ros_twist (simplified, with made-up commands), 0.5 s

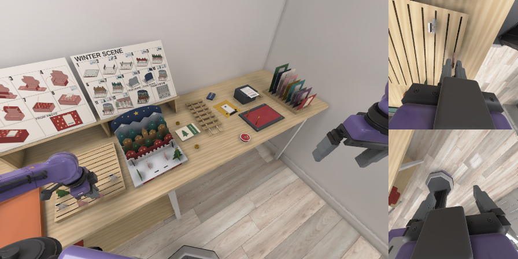R 400 -320 360, 0 0 -100, 0 -100 0, 94. L 295 443 72, 0 0 -100, -78 -62 0, 13. Base. Camera 129 13 702, 67 11 -74, 16 -99 0

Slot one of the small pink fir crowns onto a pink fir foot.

right_twist: {linear: {x: 0.000, y: 0.000, z: 0.000}, angular: {x: 0.00, y: 0.00, z: 0.00}}
right_gripper: {position: 0.094}
left_twist: {linear: {x: 0.001, y: -0.001, z: -0.004}, angular: {x: 0.00, y: 0.00, z: 0.00}}
left_gripper: {position: 0.013}
cmd_vel: {linear: {x: 0.000, y: 0.000}, angular: {z: 0.000}}
